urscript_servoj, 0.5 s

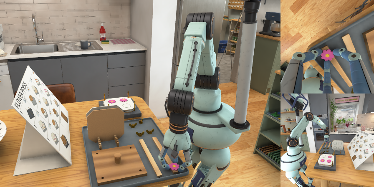R joints -50 30 96 -7 50 114, 329 396 973, -1 -1 -100, 49 -87 0, 34, tips 0 -25 147, 22 14 147, -21 12 146. Torso joints 287. Base. Camera 654 996 1545, -28 -87 -40, -96 29 2
servoj([-0.8650, 0.5219, 1.6745, -0.1231, 0.8769, 1.9966])
rq_move(194)
set_thumb([0.000, -0.025, 0.147])
set_index([0.022, 0.014, 0.147])
set_middle([-0.021, 0.012, 0.146])
set_torso([0.287])
set_base([0.000, 0.000, 0.0000])

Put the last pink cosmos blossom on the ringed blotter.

servoj([-0.8524, 0.4607, 1.6836, -0.1167, 0.9272, 1.9842])
rq_move(220)
set_thumb([0.000, -0.018, 0.144])
set_index([0.013, 0.008, 0.143])
set_middle([-0.014, 0.008, 0.144])
set_base([0.000, 0.000, 0.0002])
